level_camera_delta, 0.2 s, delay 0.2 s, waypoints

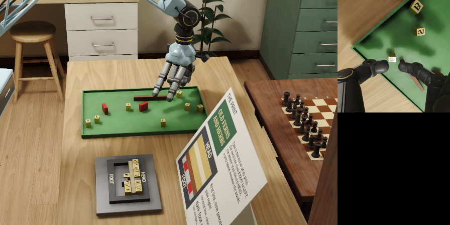R 71 976 1670, -4 100 -7, -53 -8 -85, 18, tips 0 -22 158, 30 124 157, 0 19 160, -30 123 159. Camera 1030, 2 55 84, 100 -3 0

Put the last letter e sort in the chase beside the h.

R499524501500499500501t500499500i500500500m500500500r500502498
